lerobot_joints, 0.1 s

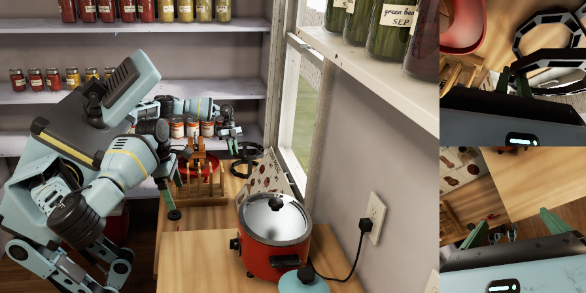R joints 146 53 -80 120 -76 102 -111, 443 -234 369, 26 0 -97, 0 -100 0, 110. L joints 109 65 -84 58 -62 73 105, 591 511 118, 24 -45 -86, 88 47 0, 17. Torso joints 340. Base. Camera 638 -1146 1004, -6 89 -46, 100 8 1
{"right_j1.pos": 146.2, "right_j2.pos": 53.4, "right_j3.pos": -80.4, "right_j4.pos": 120.2, "right_j5.pos": -76.2, "right_j6.pos": 102.0, "right_j7.pos": -111.4, "right_grip.pos": 100, "left_j1.pos": 109.0, "left_j2.pos": 64.5, "left_j3.pos": -83.7, "left_j4.pos": 58.0, "left_j5.pos": -62.0, "left_j6.pos": 72.9, "left_j7.pos": 104.8, "left_grip.pos": 15, "t1.pos": 339.7, "forward.pos": 0.0, "left.pos": 0.0, "turn_left.pos": 0.0}

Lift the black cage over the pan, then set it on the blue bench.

{"right_j1.pos": 146.2, "right_j2.pos": 53.7, "right_j3.pos": -80.4, "right_j4.pos": 120.4, "right_j5.pos": -76.1, "right_j6.pos": 102.0, "right_j7.pos": -111.4, "right_grip.pos": 100, "left_j1.pos": 112.8, "left_j2.pos": 67.6, "left_j3.pos": -82.7, "left_j4.pos": 63.2, "left_j5.pos": -63.6, "left_j6.pos": 75.9, "left_j7.pos": 109.2, "left_grip.pos": 8, "t1.pos": 339.8, "forward.pos": 0.0, "left.pos": 0.1, "turn_left.pos": 0.0}
